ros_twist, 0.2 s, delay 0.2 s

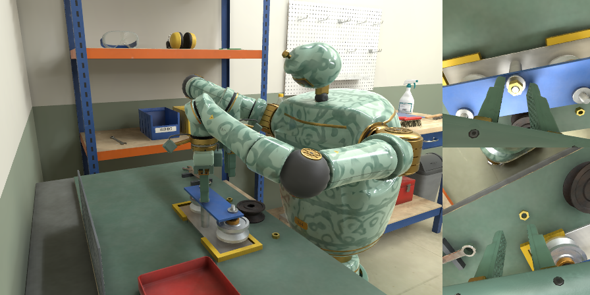R 351 -119 115, -1 1 -100, 22 98 0, 29. L 496 10 115, 0 0 -100, -44 -90 0, 30. Base. Camera 822 716 446, -45 -85 -26, -88 47 0

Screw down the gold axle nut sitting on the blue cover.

right_twist: {linear: {x: 0.000, y: 0.000, z: 0.000}, angular: {x: 0.00, y: 0.00, z: 0.00}}
right_gripper: {position: 0.029}
left_twist: {linear: {x: 0.002, y: -0.003, z: 0.000}, angular: {x: 0.01, y: 0.00, z: 2.25}}
left_gripper: {position: 0.029}
cmd_vel: {linear: {x: 0.000, y: 0.000}, angular: {z: 0.00}}
